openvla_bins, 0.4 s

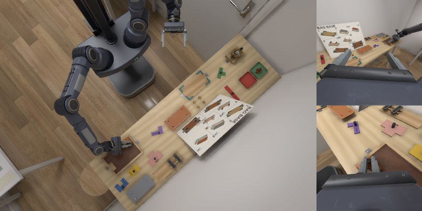R -198 259 1197, 76 1 65, 7 99 -10, 12. L 89 -341 1000, 1 99 13, -100 0 4, 110. Base. Camera 1256, 1 -10 -100

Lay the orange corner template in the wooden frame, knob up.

129 128 133 128 128 130 0 128 128 128 128 128 128 255 128 128 128
